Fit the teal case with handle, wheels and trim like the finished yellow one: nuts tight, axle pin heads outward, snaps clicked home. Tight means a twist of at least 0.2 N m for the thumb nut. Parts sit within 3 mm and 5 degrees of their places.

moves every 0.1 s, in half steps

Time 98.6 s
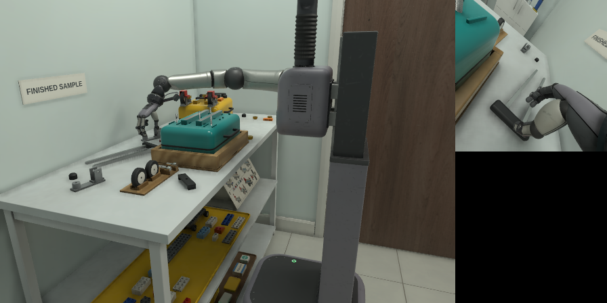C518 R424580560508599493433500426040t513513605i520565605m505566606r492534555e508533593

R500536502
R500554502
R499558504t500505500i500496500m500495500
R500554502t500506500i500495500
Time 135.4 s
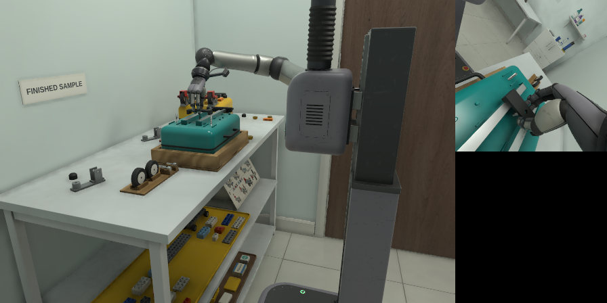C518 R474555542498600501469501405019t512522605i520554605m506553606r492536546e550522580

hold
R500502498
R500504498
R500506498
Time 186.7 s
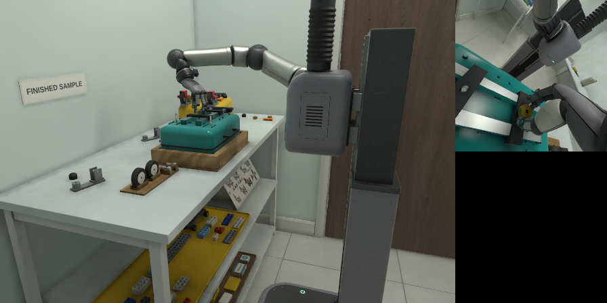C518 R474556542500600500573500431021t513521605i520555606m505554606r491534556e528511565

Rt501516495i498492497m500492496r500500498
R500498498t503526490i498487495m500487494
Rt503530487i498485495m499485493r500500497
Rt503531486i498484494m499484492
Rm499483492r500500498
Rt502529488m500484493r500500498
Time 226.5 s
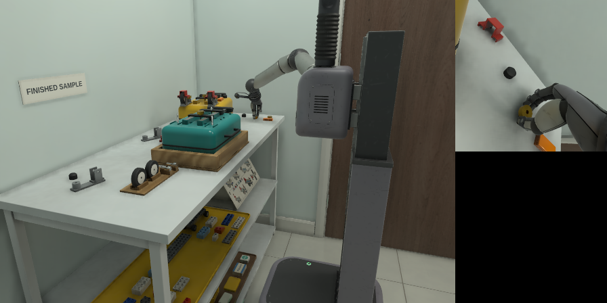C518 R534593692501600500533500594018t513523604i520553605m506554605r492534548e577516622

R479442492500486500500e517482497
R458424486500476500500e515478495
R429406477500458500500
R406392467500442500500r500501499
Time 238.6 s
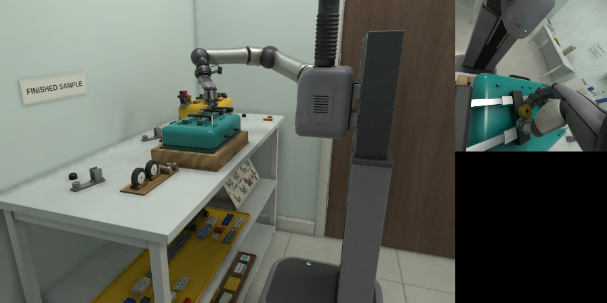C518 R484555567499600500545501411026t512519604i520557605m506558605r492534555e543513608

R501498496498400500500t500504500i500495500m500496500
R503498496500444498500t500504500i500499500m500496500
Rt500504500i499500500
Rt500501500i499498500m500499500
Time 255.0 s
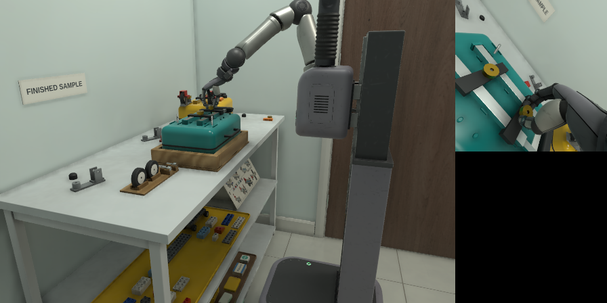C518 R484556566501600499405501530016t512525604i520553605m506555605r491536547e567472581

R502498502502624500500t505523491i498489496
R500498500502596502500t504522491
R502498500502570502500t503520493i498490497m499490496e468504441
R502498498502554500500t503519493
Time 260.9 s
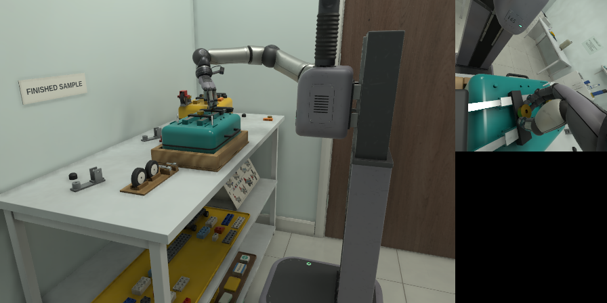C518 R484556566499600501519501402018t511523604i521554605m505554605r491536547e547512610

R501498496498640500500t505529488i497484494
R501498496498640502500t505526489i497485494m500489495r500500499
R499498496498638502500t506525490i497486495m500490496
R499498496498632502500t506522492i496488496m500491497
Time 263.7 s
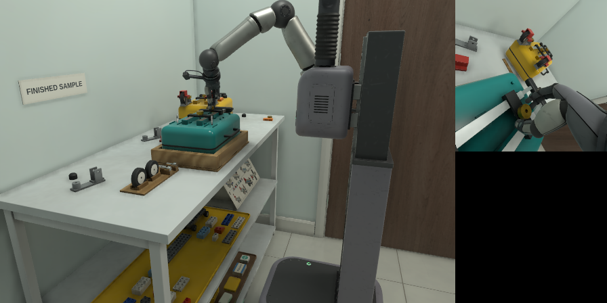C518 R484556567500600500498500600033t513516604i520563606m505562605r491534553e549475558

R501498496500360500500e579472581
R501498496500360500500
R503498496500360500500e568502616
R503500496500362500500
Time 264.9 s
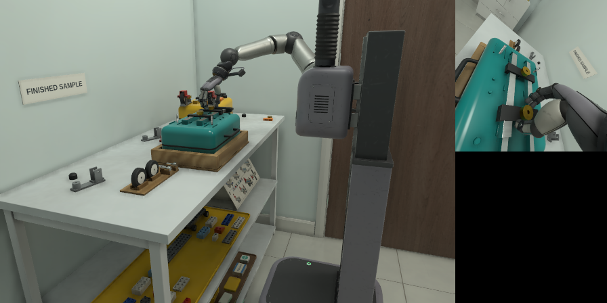C518 R484556566501600501423501436033t513516604i520563606m505562605r491533556e566501614

R500498498498362502500e424570505
R501498496498358502500
R501498496498358502500
R501498496498358502500t500501500i500497499m500499500
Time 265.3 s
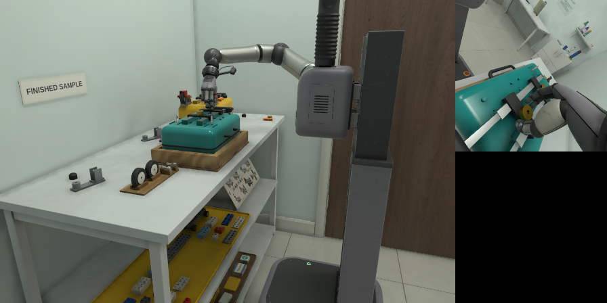C518 R484556567500600501492501400033t513516604i520563606m505562605r491533556e553511613

R501498496498358500500t500505500i500494499m500496500e398520435
R501498496498360500500i500495500
R501498496500390500500t500504500i500496500m500496500
R501498496500434500500t500499500i500496500m500496500
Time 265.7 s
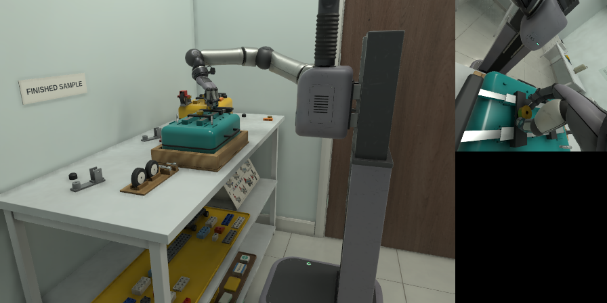C518 R484556566499600500564500423025t513520604i520557605m505558605r491533556e537514602

Ri500496500m500496500
R502498498t500505499i500499500m500499500
Rt501519495i499493498m500494497r500501498
Rt503531488i498487495m499488494r500500497
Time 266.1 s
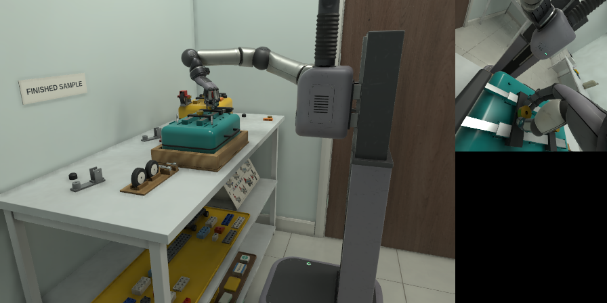C518 R484556566500600500573500431020t513522604i520554605m505554605r491534555e535514600

Rt504534485i498484494m499485493
Rr500500498
Ri498484494m500485493r500500498
Rr500500498
Rt503531486i497486494m499486494r500500498
Rt503529488i497488495m499488495r500500498
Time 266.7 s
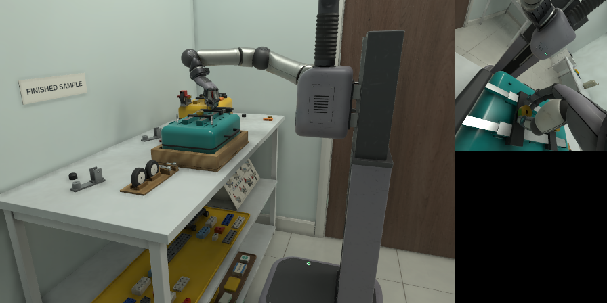C518 R484556567500600500573500431017t513523604i520552605m505553604r491534550e535514600

Rt502526490i498489496m499489496r500501498
Rt502524491i499489496m500490496r500501498
R503498496500512500500t502523492i499490497m500491496r500501498
R503498496500550500500t502522492i498491497
R503498496500588500500t502521493m500491497r500501499e554496550
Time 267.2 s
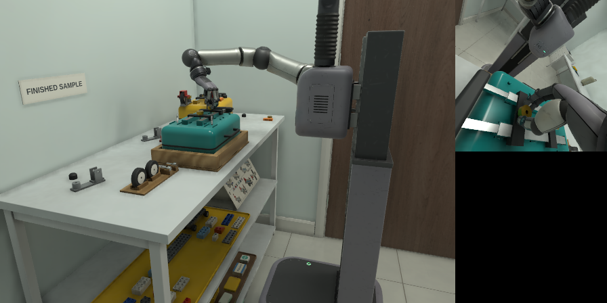C518 R484556566499600500567500426017t513523604i520553605m505554604r491535548e536513602

R502498498500614500500i498491497m500492497
R502498498500622500500m499491497r500501499
R502498498500626500500t502522492i499490497m499490496e593488558
R502498498498628500500
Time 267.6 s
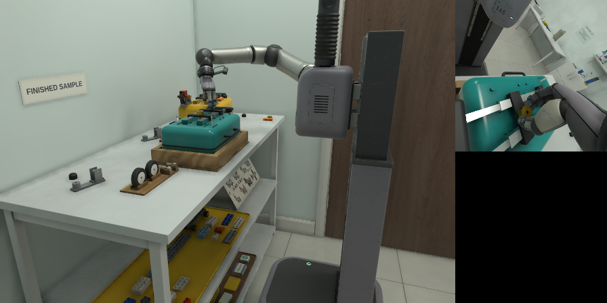C518 R484556566500600501506501400017t512524604i520553605m505554605r491536547e550511611

R502498498498628500500t503523491i498489496m500489495
R500498498498628500500
R500498498500628502500t505523492
R500498498500626502500t505524491i498488496m500488495e559422478
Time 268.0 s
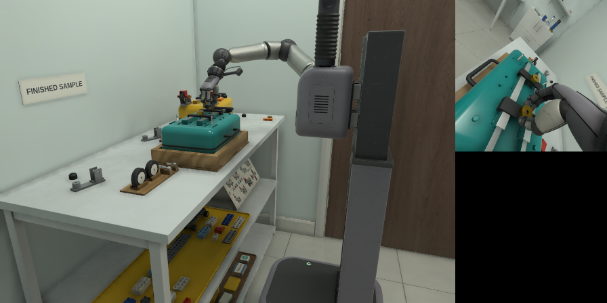C518 R484556566501600501437501422017t512524604i520553605m504554605r491536546e563505615

R502498498500624502500
R502498498500622502500e525380419
R502498498500622502500t504523491
R502498498502622502500t503517495i499491497m500491497e492378362
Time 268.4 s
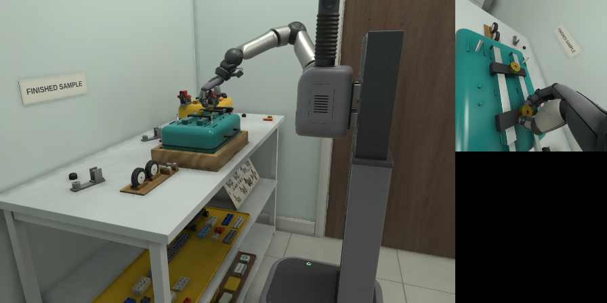C518 R484556566501600500402501481017t512524604i520553605m504554605r491536546e569487604

R500498500502626502500t501506499i499497499m500497499
R500498502504620503500t500499500i500501500m500501500
R500498502504588503500t500498500i500502500m500502500
R500500502504542501500t501497500i500503500m500503500
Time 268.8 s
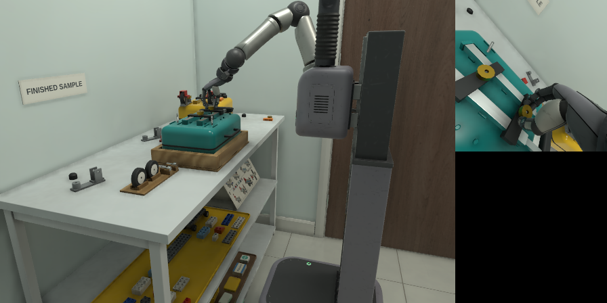C518 R484556566500600499410500544021t511522604i520556605m504557605r491536546e565473582

R497500504502476500500t501496500i500504500m500503500e505512531
R498500502500420498500t501494500i499506500m501505500r500499504
R500500500500388500500e530582648
R500500500500380500500t500497500i500503500r500500505e526616661
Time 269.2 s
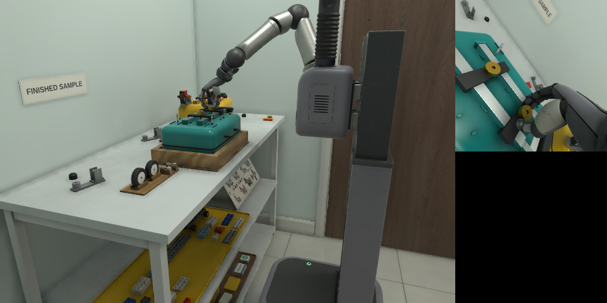C518 R484556566501600500403501526030t512518604i520561605m505561605r491535549e567478592

R500500502500382502500r500499505
R499500504500384502500
R500498502500382502500t500506500i500494500m500495500r500499503
R500498500500374502500t500505500i500495500m500496500
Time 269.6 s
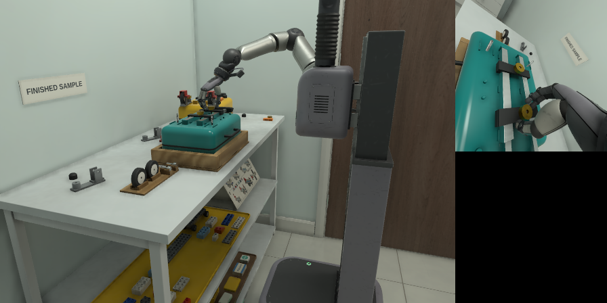C518 R484556566501600500408501460033t512516604i520562605m505562605r491534554e567498613

R500498500500380502500t501512498i499495499m500495499r501500500
R500498498497414504500t500503500i500496500m500496500r500500501
R501498496497454504500t500497500i500496500m500496500
Rt500496501i500501501m500496501
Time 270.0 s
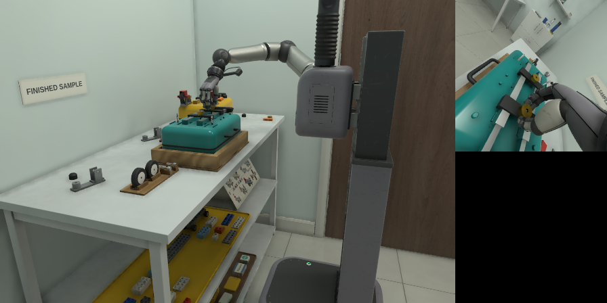C518 R484556567500600500448500414021t513522604i520556605m505555605r492534556e561508616

Rt500504499i500498499m500499499
Rt502519495i499491497m500493497r500500498
Rt503531488i498485495m500488494
R500498498t503523492i498488497m500490496r500500497
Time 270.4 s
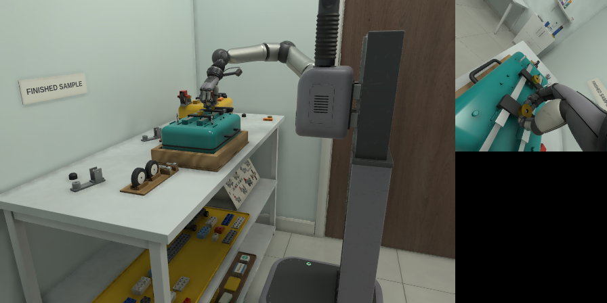C518 R484556566500600500450500413017t512524604i520555605m505553604r491534554e561508616

Rt503523491i498487496m500489495
Rt503523491r500500498
Rt503524490i498486495m499489495r500500498
Rt503525490r500500498
Rm499488495r500500498
Rt504526489i498485495r500500498
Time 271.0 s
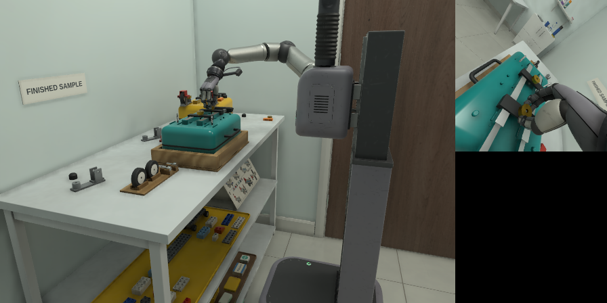C518 R484556566500600500450500413016t512525604i519555605m505553604r491534550e561508616

Rt504527489r500501498
R500498498500514500500t504528488m500488494r500501498e508500503
R500498498502536500500i498484494r500501498
R500498498502554500500t504529487m500487494
R500498498500564500500m499487494r500501499
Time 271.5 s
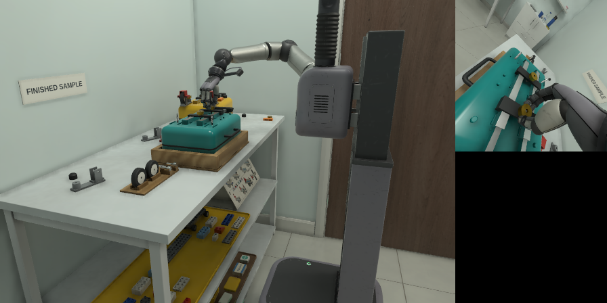C518 R484556567500600500437500422016t512525604i519554605m506553604r491535547e564506616

R500498498500568500500t504530486
R500498498500568500500t505531485i498483493m499486493e524452480
R500498498500568500500
R500498498500568500500t505532484
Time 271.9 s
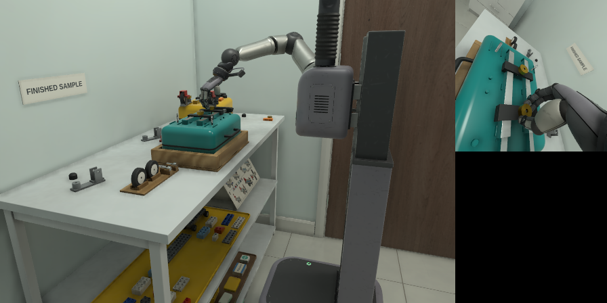C518 R484556567500600500413500451016t512525604i520554605m505553604r491536547e568499613

R500498498500568500500
R498498498500570502500t505531485e502428442
R498498498500570502500
R498498498500570502500t506530486i497484494m499487494
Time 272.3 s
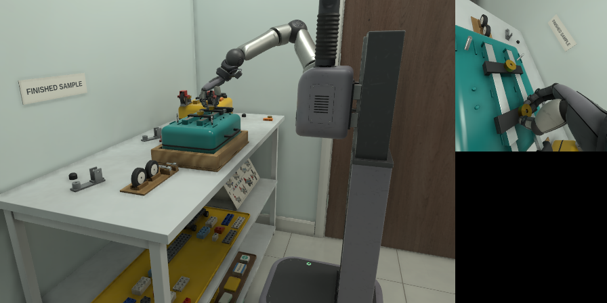C518 R484556567500600500401500488016t511525604i520554605m506553604r491536547e569487604

R498498498500568500500
R498498498500568500500t507529487i498486495e480450429
R498498498500570500500
R498498498500570500500
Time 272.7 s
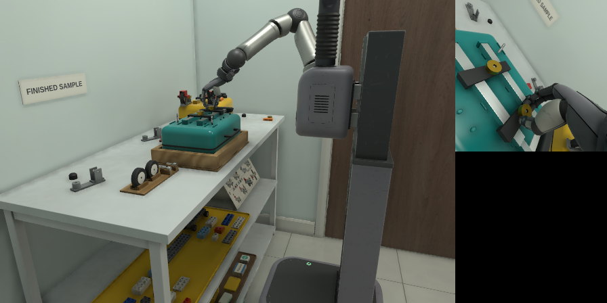C518 R484556566500600500404500527016t511525604i521554605m505553604r491536547e566478592

R498498498500570500500t507528488m499488495
R498498498500568502500t507527488e471480436
R498500498500488500500
hold
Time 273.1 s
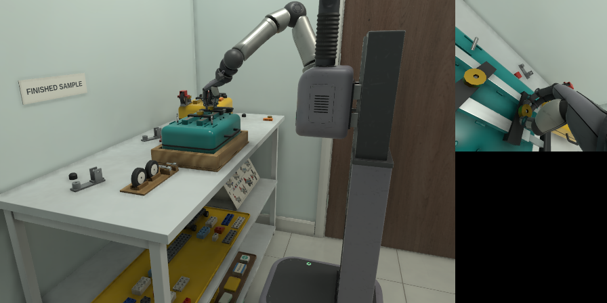C518 R484556566500600501416500554016t510525604i521554605m504553605r491536547e562474583

Rt509527488
hold
hold
R500500498500516500500t505526489m501491496
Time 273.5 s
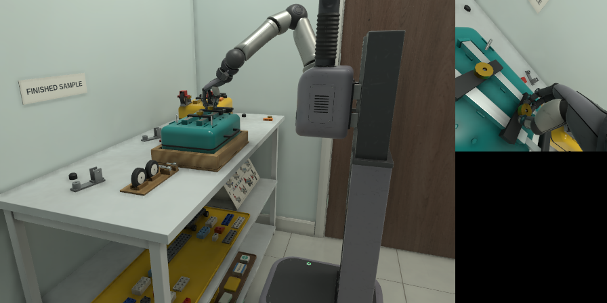C518 R484556566500600500409500541016t513525604i521554605m504552604r491536547e564476588

R500500498500532500500
R500500498500544500500
R500500498500548500500
R500500498500548500500e475490457
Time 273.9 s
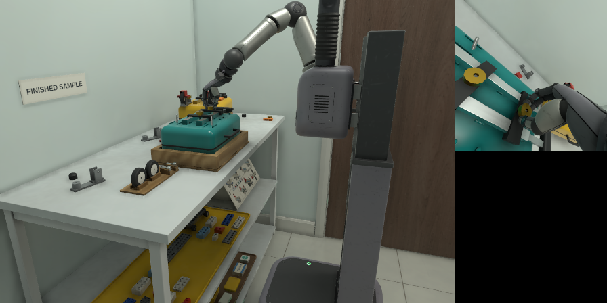C518 R484556566500600500419500558016t511525604i521554605m505553605r491536547e562474582

R500500498500550500500
R500500498500550500500t508524490m499489495
R500500498502548500500
R500500500502538500500t510524490i496487495
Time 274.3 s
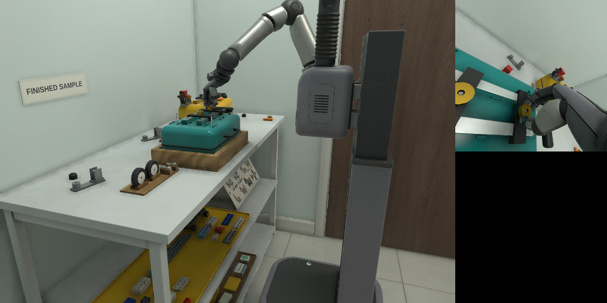C518 R484556566500600500438500578016t510525604i521553605m505554605r491536547e558473574

R500498500500528500500t510525489m500488494e483502483
R502498500500522500500
R502500500500518498500t512528488i497485495m500487494
R502500500500518500500t512530486i497484494m499486493
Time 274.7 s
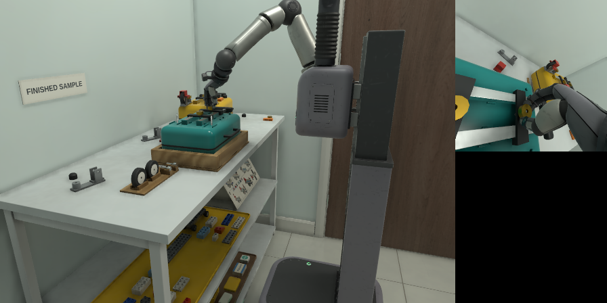C518 R484556566500600500448500586016t509525603i520554605m505553605r491536547e555473572

R500498498500518500500t513531485
R500498498500518500500t513530486
R502498500500518500500
R500498498500500500500
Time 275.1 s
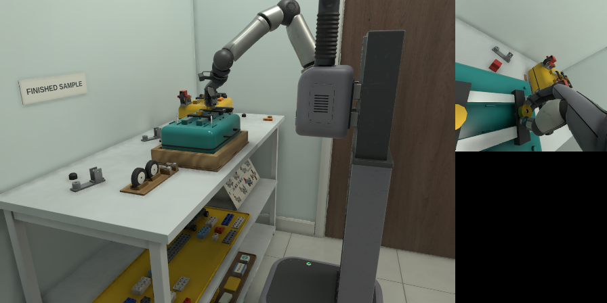C518 R484556566500600500458500591016t509525603i520554605m504553604r491536547e554473570

hold
hold
Rt514530486m500486494
hold
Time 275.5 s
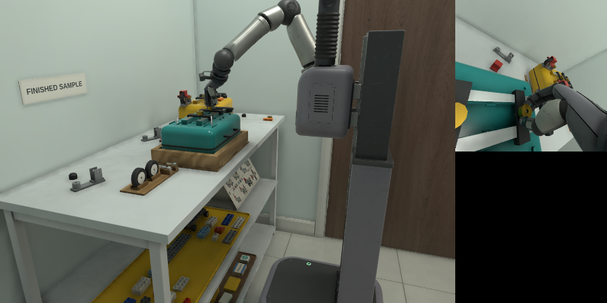C518 R484556566500600500455500589016t510525604i520554605m505553605r491536547e554473570

Rt513528487i498485494m500488494
Rt506513496i499493498m500494498
Rt499500500i500501500m499500500
Rt500498500i499502500m499502500
Rt501497500i499503500m500503500
Rt501497500i500504500m500503500
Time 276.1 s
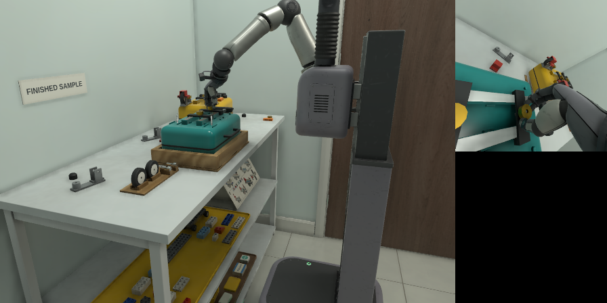C518 R484556566500600500455500590021t508522604i519556605m504556605r491536547e554473570

Rt502493500i500507500m500506500r500499503
Rt502494500i500505500m501505500r500498505
R500500500t503496501r500498506
Rt502499501
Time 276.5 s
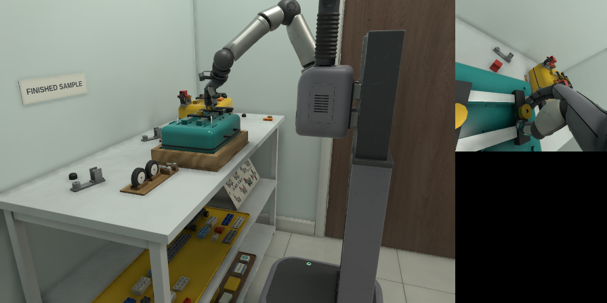C518 R484556566500600500456500590033t511516604i519562605m505561605r491534552e554473570

Rm500501500r500500503
Rr500500502
hold
hold
Ri501500500
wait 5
R500482498t501495500i500506500m500506500
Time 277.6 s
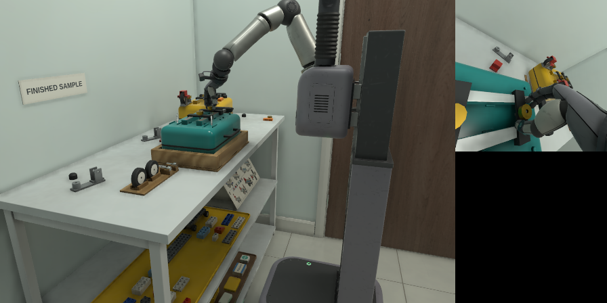C518 R484556566500600500456500590034t512516605i520562605m505562605r491534555e554473570

R500466498t501494500
R500456498
R502458498
R502470498
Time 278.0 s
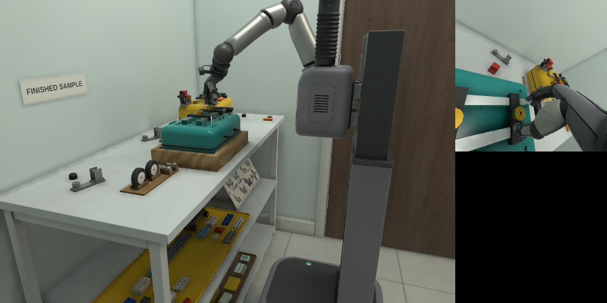C518 R484551566500600500456500590045t513510605i520568605m505568605r491534555e557472570

hold
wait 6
R500500500
hold
hold
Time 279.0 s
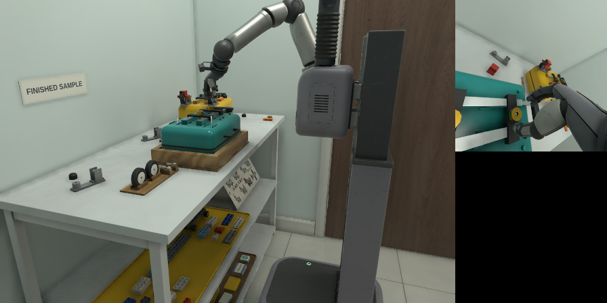C518 R484549566500600500456500590045t513510605i520568605m505568605r491534555e558471570

B503503500
B510513501
B519526501
R491500492 B526536501
